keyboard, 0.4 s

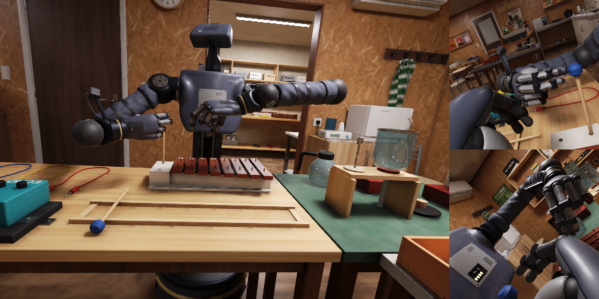R -214 68 731, 17 1 99, 97 -18 -17, 39, tips 15 20 125, 24 74 126, 6 73 126, -10 40 66, -22 39 59. L -66 86 680, -50 85 18, 84 42 33, 37, tips 15 -21 124, 24 -73 126, 6 -73 126, -10 -40 66, -22 -39 59. Camera 287, 1 21 98, 100 -7 0

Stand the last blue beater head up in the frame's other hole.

R> a1 s6 x3 thumb 0 2 0 index -1 -1 0 middle 0 -1 0
